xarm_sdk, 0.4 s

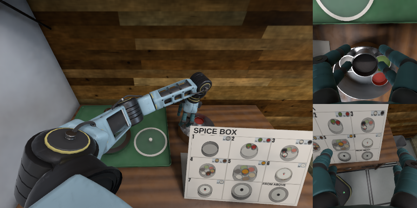R 442 -200 296, 60 43 -67, 61 -79 4, 112, tips 19 -66 131, 19 66 131, -19 66 131, -19 -66 131. L 533 289 116, -12 13 -98, 71 70 0, 49, tips 19 33 131, 19 -33 131, -19 -34 131, -19 34 131. Base. Head 45 42. Camera 113 59 636, 52 52 -67, 71 -71 0
right.set_servo_cartesian([441.8, -199.9, 296.1, 176.9, -47.6, 39.7])
right.set_gripper_position(850)
right.move_thumb(18.6, -65.9, 131.1)
right.move_index(18.6, 65.7, 131.2)
right.move_middle(-18.6, 65.7, 131.2)
right.move_ring(-18.6, -65.7, 131.2)
left.set_servo_cartesian([533.2, 288.7, 116.2, 179.7, -10.2, 134.6])
left.set_gripper_position(376)
left.move_thumb(18.6, 32.5, 131.1)
left.move_index(18.6, -33.1, 131.3)
left.move_middle(-18.6, -33.9, 131.2)
left.move_ring(-18.6, 34.3, 131.4)
base.move(0.0, 0.0, 0.0)
head.move(45.0, 42.1)

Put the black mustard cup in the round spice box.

right.set_servo_cartesian([441.8, -199.8, 296.1, 176.8, -47.6, 39.7])
left.set_servo_cartesian([532.2, 289.4, 68.7, 179.7, -10.1, 134.6])
left.move_thumb(18.6, 32.6, 130.4)
left.move_index(18.6, -33.1, 130.7)
left.move_middle(-18.6, -16.9, 128.2)
left.move_ring(-18.6, 16.2, 127.4)
base.move(0.1, 0.0, 0.0)
